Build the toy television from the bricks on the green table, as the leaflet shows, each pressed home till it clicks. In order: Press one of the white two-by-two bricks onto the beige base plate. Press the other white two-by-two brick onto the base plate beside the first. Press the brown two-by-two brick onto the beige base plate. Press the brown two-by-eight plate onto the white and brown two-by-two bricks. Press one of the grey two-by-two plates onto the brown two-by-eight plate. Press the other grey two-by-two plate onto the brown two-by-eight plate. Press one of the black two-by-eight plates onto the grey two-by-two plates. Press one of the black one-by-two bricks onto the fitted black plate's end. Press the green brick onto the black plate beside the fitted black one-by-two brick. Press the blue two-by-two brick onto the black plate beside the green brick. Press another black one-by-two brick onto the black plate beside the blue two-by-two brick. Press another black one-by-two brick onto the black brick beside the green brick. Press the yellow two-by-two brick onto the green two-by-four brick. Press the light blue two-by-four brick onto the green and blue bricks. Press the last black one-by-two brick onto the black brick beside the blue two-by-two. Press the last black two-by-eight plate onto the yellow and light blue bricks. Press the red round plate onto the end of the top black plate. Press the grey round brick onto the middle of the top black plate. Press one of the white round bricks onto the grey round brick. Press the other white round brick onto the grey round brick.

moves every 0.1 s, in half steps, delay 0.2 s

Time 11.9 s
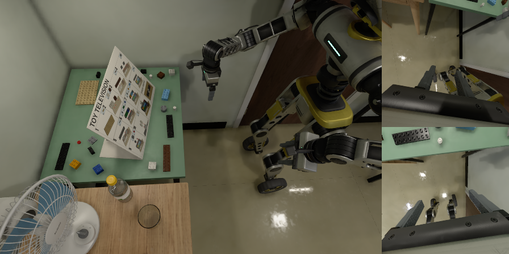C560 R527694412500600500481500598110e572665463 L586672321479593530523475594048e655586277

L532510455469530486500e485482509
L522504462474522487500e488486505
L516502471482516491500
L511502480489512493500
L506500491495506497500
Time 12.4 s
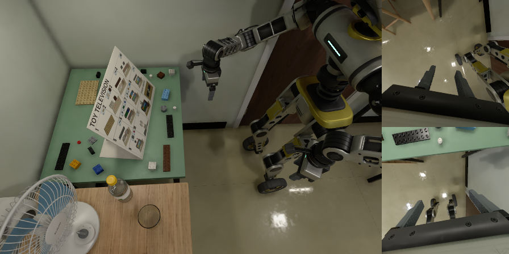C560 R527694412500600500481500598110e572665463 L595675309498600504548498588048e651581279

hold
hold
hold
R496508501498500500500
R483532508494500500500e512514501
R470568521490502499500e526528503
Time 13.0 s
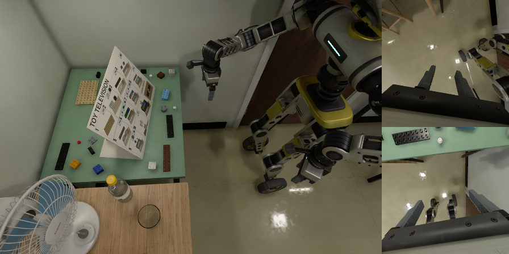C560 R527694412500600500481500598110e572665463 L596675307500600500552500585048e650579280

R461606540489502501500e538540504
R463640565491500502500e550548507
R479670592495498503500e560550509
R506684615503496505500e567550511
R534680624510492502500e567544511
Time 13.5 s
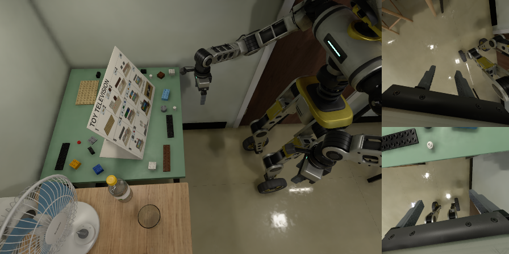C560 R519716421500600492482508598110e579673464 L596675307500600500552500586048e650580280

R555660617512490501500e562536510
R558624595511490499500e549526509
R546578563509492498500e533516507
R524534529e516508502
R506508508
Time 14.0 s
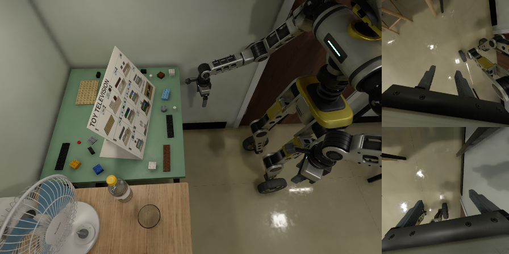C560 R528760451501600498475502597110e595683466 L596675307500600500552500586048e650579280

hold
hold
R500502500
R506514500498498501500
R521538499494494507500e524512494
R541566502493492511500e545522487
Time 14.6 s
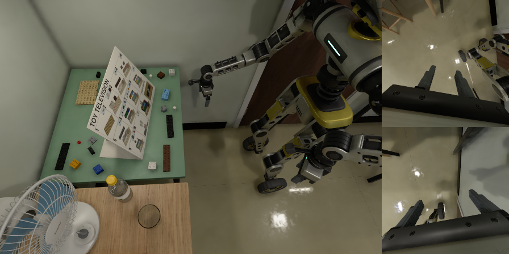C560 R531765455500600500473500596110e597684467 L596675307500600500552500586048e650579280

R559586505492490515500e557526486
R574594511494490517500e566524486
R584590519496492515500e568520484
R581574521501492513500e559516486
R562548516504494509500e544510491
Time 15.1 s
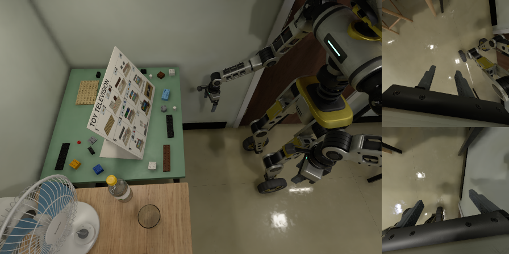C560 R543783456491599493466503594110e609689464 L596675307500600500552500586048e650579280

R533524508e524504496
Re507502498
hold
hold
hold
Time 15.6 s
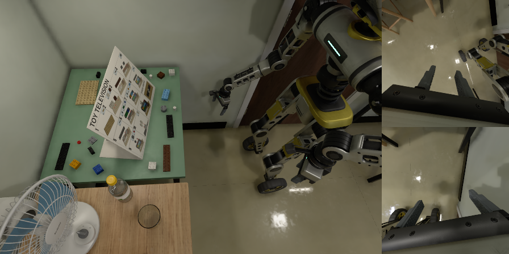C560 R557794459484599494462500593110e618691462 L596675307500600500552500586048e650580280

R504500501
R521508505502496499500
R556522514508490494500
R599536523513482491500e547502516
R636544527518476488500e568498526
R666544528518470486500e580494527
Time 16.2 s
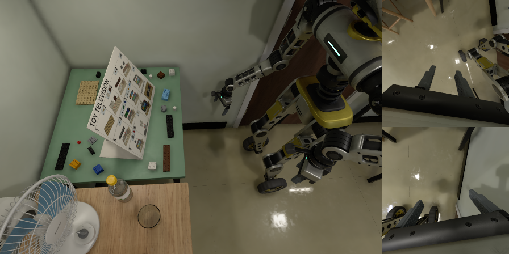C560 R562797461487599496459498591110e621692462 L596675307500600500552500586048e650579280

R684538523515466483500e588488527
R691528518511464482500e588482529
R683516512506466483500e580478527
R661506506502470484500e568476524
R625498503499478487500e551478517
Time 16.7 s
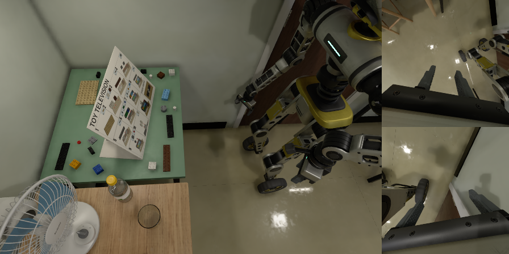C560 R607807468500600508434494575110e643689470 L596675307500600500552500586048e650580280

R581496500500486492500e530484510
R537498499e511494505
Re501500502 L500502500
hold
hold
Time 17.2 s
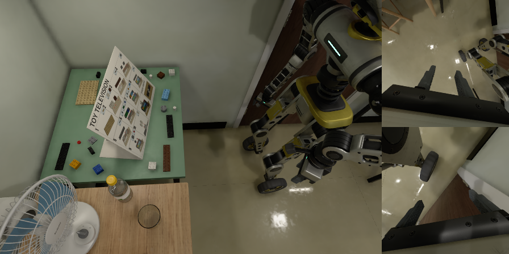C560 R637807469507599510421499561110e655685474 L596675307500600500552500586048e650579280

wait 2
R496500501
R468498498499504504500
R411494492498514510500e478512490
R344482487496526515500e459520481
R292462484493536519500e442524477
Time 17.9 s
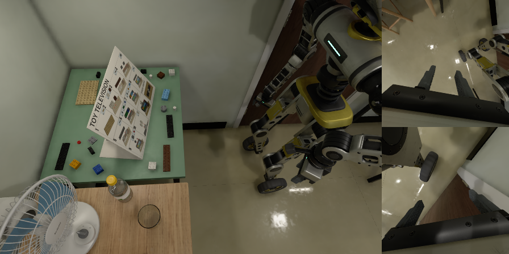C560 R634807469507599510422499563110e654685474 L597675307500600500552500586048e650580280

R260436484488542524500e430524474
R259414488483542527500e425518472
R282400489479538526500e426514475
R322402493478530521500e438510478
R375420497481520516500e455506484
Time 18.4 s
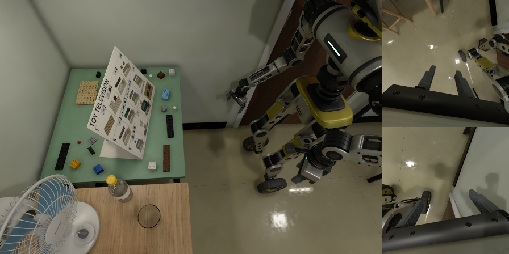C560 R573791464487599499451494587110e634691466 L596675307500600500552500586048e650579280

R432452499489510510500e473502491
R475482500497504505500
hold
hold
hold
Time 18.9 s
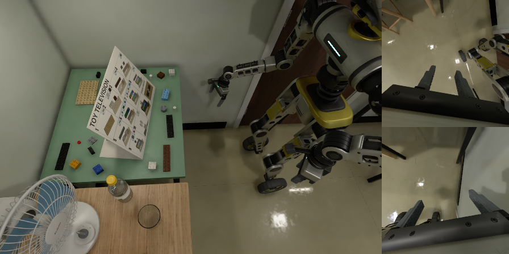C560 R549776463476597490463500593110e627692464 L596675307500600500552500585048e650580280

R504500501
R515492500500500498500
R526484496501500496500
R541474494501500494500
R554466491501500494500
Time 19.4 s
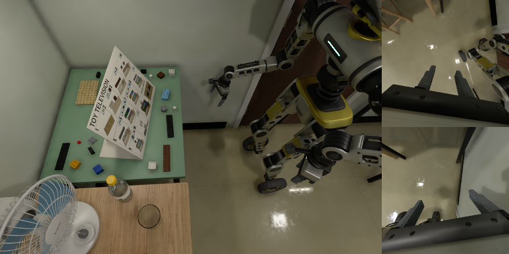C560 R551775463477597491463500593110e629692464 L596676307500600500552500586048e650580280

R568460491504500493500
R577454491504500491500
R581448490502500490500
R586448487502500490500
R588448487504500491500
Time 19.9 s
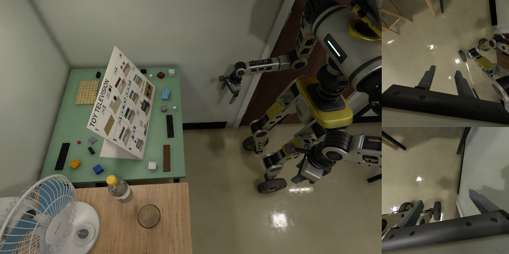C560 R569764461483598494463500593110e645690464 L597676307500600500552500586048e650580280

R588446487504500491500e575468488
R588446487502500490500e572464485
R587446489503500488500
R570458491502500490500
R537480493
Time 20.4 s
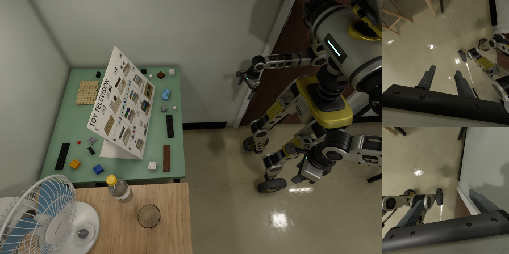C560 R592749458492600497464500593110e666682462 L597676307500600500552500586048e650580280

hold
R500500500
hold
hold
R500500500
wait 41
R515508508500500498460
R529518514503500497460
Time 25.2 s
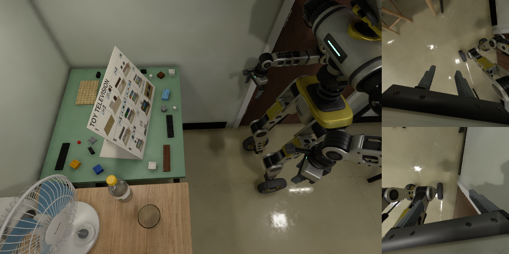C560 R599745457495600498464500593110e673677461 L596675307500600500552500586048e650580280

R544528522503500497460
R553534526501500496478
R553534526501500494500
R546530522
R533520517501500496500
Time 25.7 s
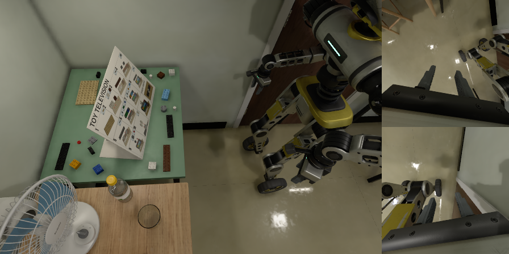C560 R608750461497600499464500593048e678673463 L596676307500600500552500586048e650580280

R522512512
R509506504
hold
R500500500
hold
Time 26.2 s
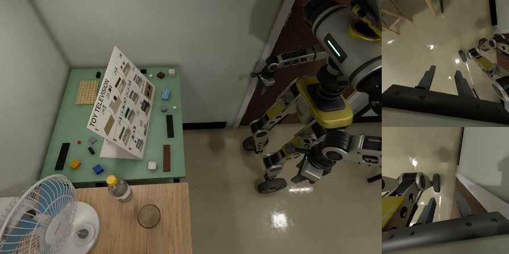C560 R616755465500600500464500593048e681669465 L596675307500600500552500586048e650580280

B501500499
R500500500 B510500491
B525500478
B539499464
L492502500 B548498456
R500500500 B548498456
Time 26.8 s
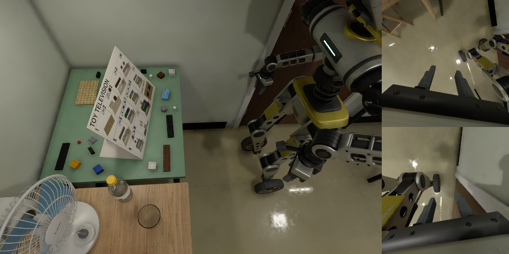C560 R613755466500600500468500595048e679669463 L586675308499600500556500583048e641579279

B540498464
R502500500 B526499477
B511500491
R502500500 L506498498 B507500500
B516500502
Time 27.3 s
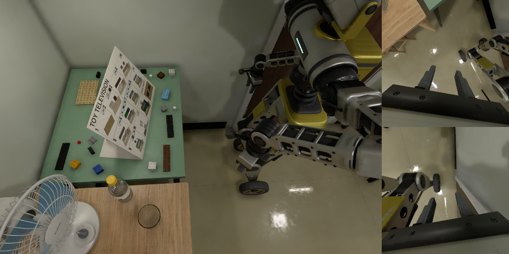C560 R600755468501600500480500598048e665669456 L553676315500600500566500575048e602580279

B530500500
B542500499
B551500500
B558500500
B563500500
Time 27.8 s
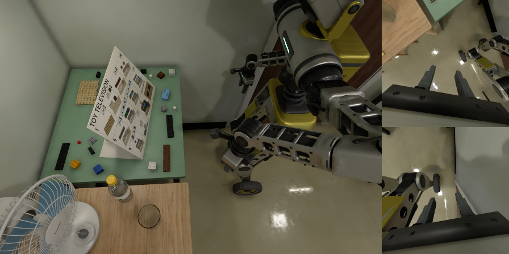C560 R586755467500600500480500598048e653669456 L539675315500600500566500575048e590579279

B565500500
B564500500
B562500500
B558500500
B551500500
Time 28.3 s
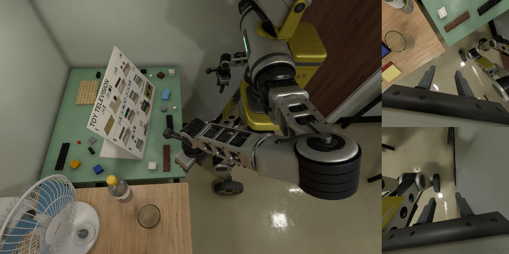C560 R548755467500600500480500598048e612669455 L501675314500600500566500575048e549580278

B542500500
B532500500
B521500500
B510500500
hold
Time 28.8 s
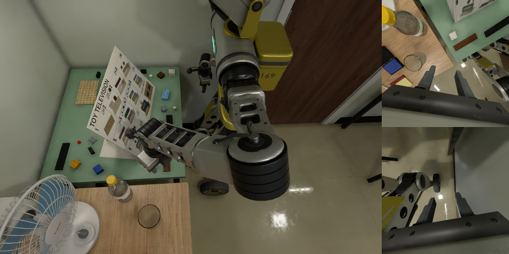C560 R527755466501600500480500598048e593669455 L481676313500600500566500575048e530580278

hold
hold
hold
hold
hold
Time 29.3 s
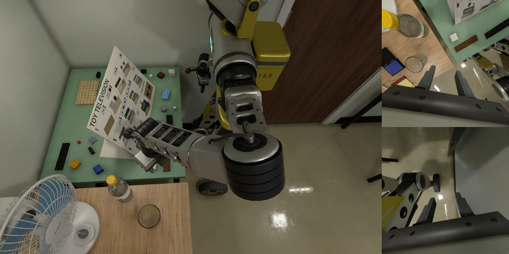C560 R526755466500600500480500598048e590669454 L480675313500600500566500575048e528580278

R500502500 L500502500
R500510500e500510500 L500510500e500510500
R500522500e500522500 L500522500e500522500
R500534500e500534500 L500534500e500534500
R500544500e498542500 L500544500e498542500
R500550500e498546500 L500550500e494546500
R500548500e498544500 L500548500e496544500
